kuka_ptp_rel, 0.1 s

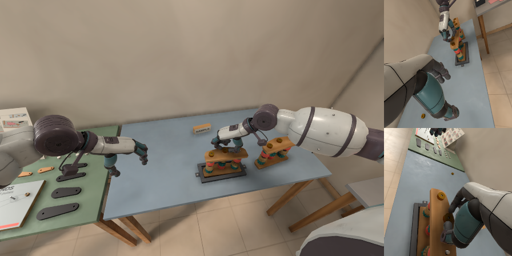R joints 41 73 -46 119 81 -48 -19, 526 -297 945, 0 -1 -100, 57 82 0, 14, tips 24 34 133, 26 82 135, 9 54 92. L joints 85 63 -86 128 81 -49 -6, 499 118 1029, 0 0 -100, -34 94 0, 79, tips 22 -8 153, 34 -107 155, 9 -108 155. Torso joints 545. Camera 137 -22 1528, 69 -19 -70, -27 -96 0

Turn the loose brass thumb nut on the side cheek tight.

R: PTP_REL {A1 0.97, A2 -1.34, A3 -0.05, A4 -1.82, A5 3.65, A6 -3.40, A7 -7.55}
R: GRIP(8.2)
R: SET_index({index_x 0.6, index_y -0.9, index_z 0.0})
